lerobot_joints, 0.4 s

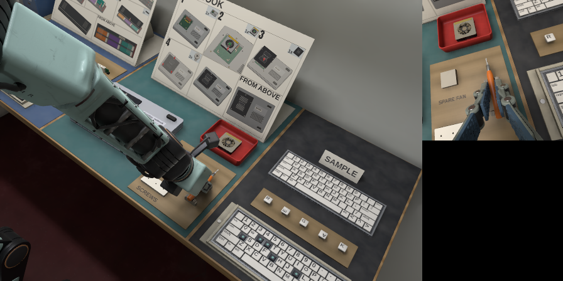R joints 74 47 30 115 49 5 -103, 460 -323 38, 52 1 -86, 0 -100 -1, 12. Torso joints 371. Base. Camera 21 -596 739, 59 35 -73, 59 -80 9
{"j1.pos": 73.5, "j2.pos": 46.8, "j3.pos": 29.9, "j4.pos": 115.4, "j5.pos": 48.5, "j6.pos": 5.4, "j7.pos": -103.1, "grip.pos": 9, "t1.pos": 371.0, "forward.pos": 0.0, "left.pos": 0.0, "turn_left.pos": 0.0}

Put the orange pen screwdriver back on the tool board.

{"j1.pos": 73.5, "j2.pos": 46.8, "j3.pos": 29.8, "j4.pos": 115.4, "j5.pos": 48.5, "j6.pos": 5.5, "j7.pos": -103.0, "grip.pos": 19, "t1.pos": 371.0, "forward.pos": -0.2, "left.pos": 0.1, "turn_left.pos": 0.0}
